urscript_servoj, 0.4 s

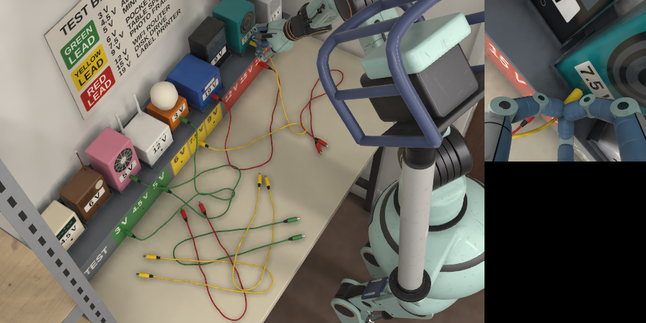R joints 31 42 100 -77 -29 121, 599 -247 108, 70 9 -71, 34 -91 22, 2, tips 0 -9 133, 5 3 130, -9 6 133. Torso joints 287. Base. Camera -164 806 1541, 34 -41 -84, -83 -55 -7
servoj([0.5398, 0.7270, 1.7414, -1.3506, -0.5111, 2.1093])
rq_move(252)
set_thumb([0.000, -0.009, 0.133])
set_index([0.005, 0.003, 0.130])
set_middle([-0.009, 0.006, 0.133])
set_torso([0.287])
set_base([0.000, 0.000, 0.0000])

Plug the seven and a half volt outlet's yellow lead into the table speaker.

servoj([0.5256, 0.7489, 1.6896, -1.3883, -0.4965, 2.1646])
rq_move(255)
set_thumb([0.000, -0.003, 0.129])
set_index([0.001, 0.000, 0.127])
set_middle([-0.002, 0.001, 0.128])
set_base([0.000, 0.000, -0.0001])
